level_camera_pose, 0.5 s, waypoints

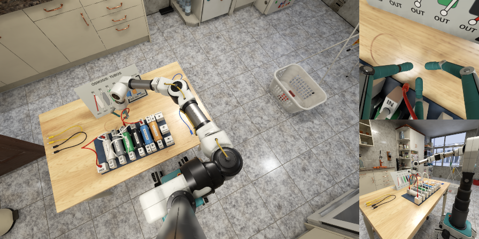R -406 1066 440, -24 97 -8, 92 25 30, 27, tips 0 -20 199, 17 10 200, -18 10 199. Base. Camera 1121, 0 93 36, 100 0 0
R399766360476597492592525530027t500500500i500500500m500500500 B500500500

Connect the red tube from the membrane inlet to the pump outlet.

R392761363476597492592525530028
